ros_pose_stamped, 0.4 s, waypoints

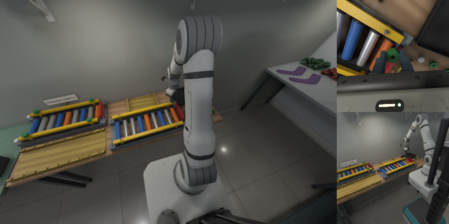R 542 -64 136, -1 -1 -100, 63 -78 0, 29. Base. Camera -4 130 740, 59 -17 -79, -28 -96 0
pose: {position: {x: 0.5418, y: -0.0635, z: 0.1357}, orientation: {x: 0.943, y: 0.333, z: -0.004, w: 0.002}}
gripper: {position: 0.0285}
base: {forward: 0.0000, left: 0.0000, turn_left: 0.000}

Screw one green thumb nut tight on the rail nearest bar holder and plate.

pose: {position: {x: 0.5655, y: -0.0295, z: 0.1246}, orientation: {x: 0.922, y: 0.387, z: 0.000, w: -0.002}}
gripper: {position: 0.0187}
base: {forward: 0.0002, left: 0.0000, turn_left: 0.001}
